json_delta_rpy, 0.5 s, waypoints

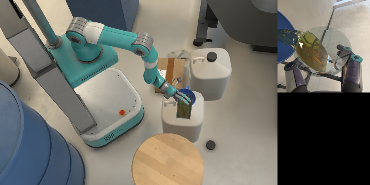R 345 -444 540, 32 -88 -35, 1 -37 93, 67, tips 0 -42 122, 10 38 123, -10 40 123. Camera -82 -907 1857, 17 44 -88, 83 -54 -11

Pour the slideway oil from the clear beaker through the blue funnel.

{"arm": {"position": {"x": 0.5, "y": 0.9, "z": 0.7}, "rotation": {"roll": -1.7, "pitch": 1.6, "yaw": 0.0}, "grip": 0.50, "thumb": {"thumb_x": 0.0, "thumb_y": 26.9, "thumb_z": -3.8}, "index": {"index_x": 0.0, "index_y": -23.7, "index_z": -3.9}, "middle": {"middle_x": 0.0, "middle_y": -24.9, "middle_z": -3.9}}}
